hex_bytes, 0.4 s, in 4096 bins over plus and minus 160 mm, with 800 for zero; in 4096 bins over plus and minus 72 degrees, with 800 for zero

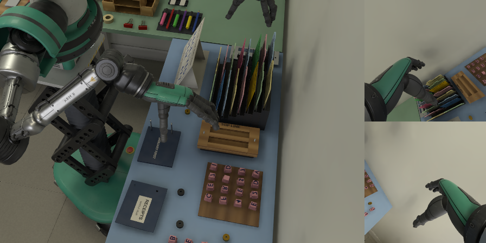R 15 677 503, 31 83 -45, 95 -25 19, 96, tips 15 -12 123, 21 106 124, 4 106 125, -13 107 122, -28 104 102. L 194 681 902, 0 100 0, -97 0 25, 96, tips 15 12 123, 21 -106 124, 4 -106 125, -13 -107 122, -28 -104 102. Base. Camera 1184, 0 79 61, 100 0 0

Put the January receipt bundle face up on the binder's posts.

99CAE07F56265AE5DB000800800800800800800800800800800800800800800800800800800800800800000800800800800800800800800800800800800800800800800800800
